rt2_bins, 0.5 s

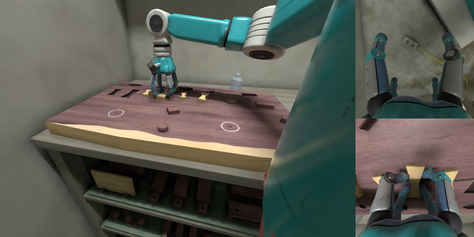R 482 -443 852, -2 1 -100, 92 -40 -2, 30, tips 0 -22 124, 25 0 123, 0 22 123, -22 0 123. L 44 375 378, 0 0 -100, 0 -100 0, 126, tips 0 73 123, 73 0 123, 0 -73 123, -73 0 123. Base. Head -52 30. Camera 131 -71 1041, 53 -68 -50, -79 -61 0

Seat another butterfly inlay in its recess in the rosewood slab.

0 123 125 140 128 128 128 118 128 109 128 146 128 128 128 147 129 110 128 128 128 128 128 128 128 128 0 128 128 128 128 128 128 128 128 128 128 128 128 128 128 128 128 128
